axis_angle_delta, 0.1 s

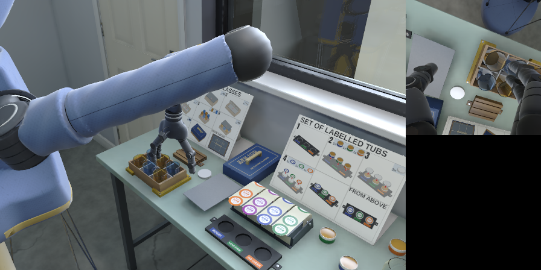R 541 -117 136, -9 -4 -100, -44 90 0, 138, tips 0 -82 177, 15 79 179, -15 79 178. Base. Camera 37 -1097 931, 46 71 -53, 84 -55 -1

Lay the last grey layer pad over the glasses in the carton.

position: 0.4 -5.1 -0.4; rotation: -0.11 0.18 -0.98 8.2; gripper: 13.7; thumb: 0.0 0.1 0.0; index: 0.0 0.0 0.0; middle: 0.0 0.0 0.0
base: 0.0 0.0 0.0
